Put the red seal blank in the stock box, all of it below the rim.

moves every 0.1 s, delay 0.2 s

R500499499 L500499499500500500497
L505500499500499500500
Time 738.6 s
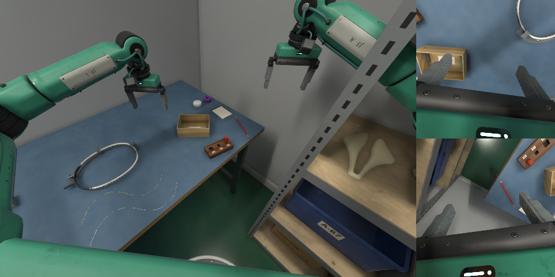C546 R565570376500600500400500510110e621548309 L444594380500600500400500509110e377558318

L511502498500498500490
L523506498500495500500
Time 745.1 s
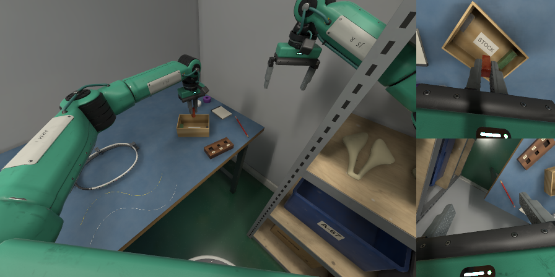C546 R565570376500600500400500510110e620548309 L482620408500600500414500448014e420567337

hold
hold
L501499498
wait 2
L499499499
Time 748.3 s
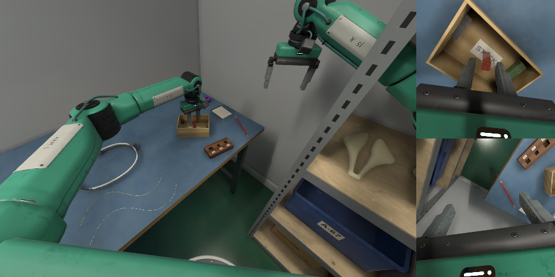C546 R565570376500600500400500510110e620548309 L482634408500600500414500448034e421574336

L500456499500500500540
L499460499500500500535
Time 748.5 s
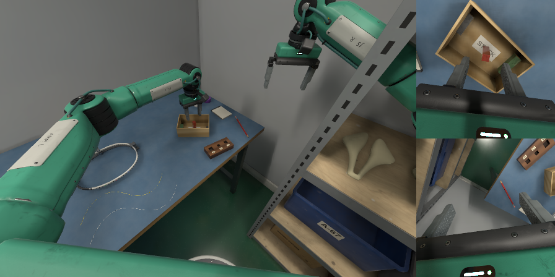C546 R565570376500600500400500510110e620548309 L482623408500600500414500448075e421568337

L499471498
L499482498
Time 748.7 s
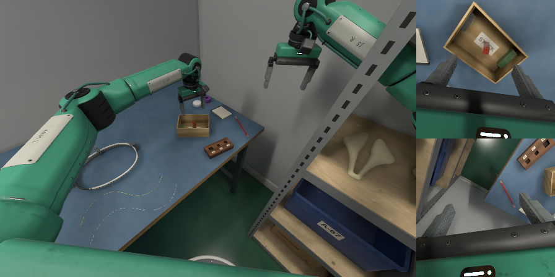C546 R565570376500600500400500510110e620548309 L482616408500600501414500448104e420566337

L499491499
hold
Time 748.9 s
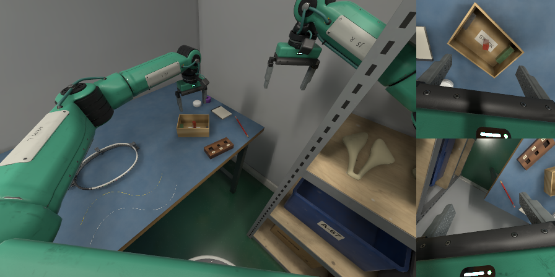C546 R565570376500600500400500510110e620548309 L482610408500600500414500448110e420562338

L500499499
hold
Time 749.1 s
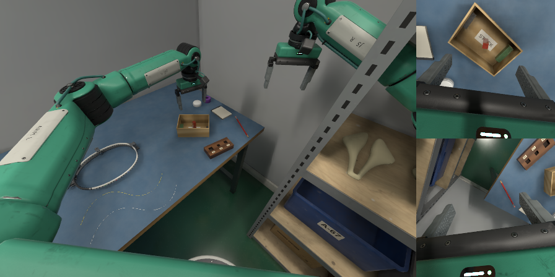C546 R565570376500600500400500510110e620548309 L482609408500600500414500448110e420561338

hold
hold
